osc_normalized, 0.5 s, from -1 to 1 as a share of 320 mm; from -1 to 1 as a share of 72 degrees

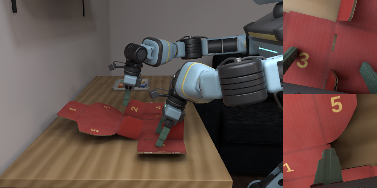R 683 -114 75, 22 0 -98, 2 -100 1, 0. L 549 104 18, 41 0 -91, -1 -100 0, 110. Base. Camera 571 1059 404, 4 -97 -24, -100 -4 -1

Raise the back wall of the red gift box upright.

[-0.169, 0.000, 0.051, 0.009, -0.092, -0.001, 0.99, 0.000, 0.000, 0.000, 0.000, 0.000, 0.000, -1.00, 0.000, 0.000, 0.000]
